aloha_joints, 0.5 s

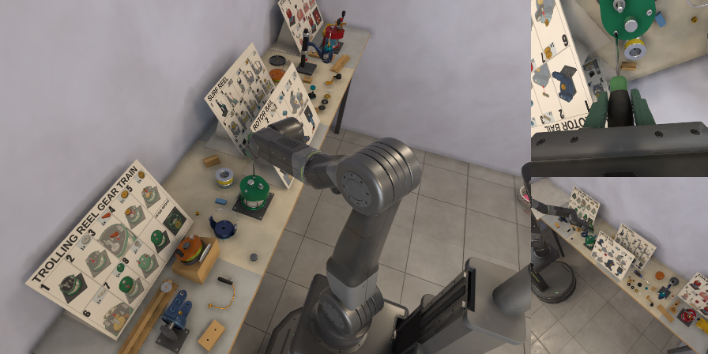R joints 32 15 97 5 29 -7, 465 -322 1044, 55 -30 -78, 48 88 0, 32. Torso joints 394. Base. Camera 144 358 1822, 24 -59 -77, -92 -39 0
[0.563, 0.255, 1.696, 0.085, 0.509, -0.127, 0.29, 0.394, 0.000, 0.000, 0.000]

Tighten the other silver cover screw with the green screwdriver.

[0.457, 0.271, 1.788, -0.499, 0.495, 0.742, 0.20, 0.394, 0.000, 0.000, 0.000]
